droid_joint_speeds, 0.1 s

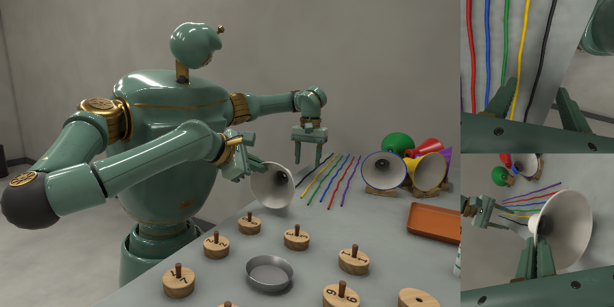R joints 86 43 -67 130 -112 48 36, 459 22 120, 13 89 -43, 63 -41 -66, 4. L joints 134 84 -107 136 -121 116 -61, 393 342 56, 0 1 -100, -96 -26 0, 57. Torso joints 146. Camera 903 -511 331, -70 67 -25, 69 72 1

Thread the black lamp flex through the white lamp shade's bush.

[0.00, 0.00, 0.00, 0.00, 0.01, 0.00, -0.01, 1.00, -0.11, 0.01, -0.05, 0.02, -0.04, -0.14, 0.08, 0.83, 0.000]
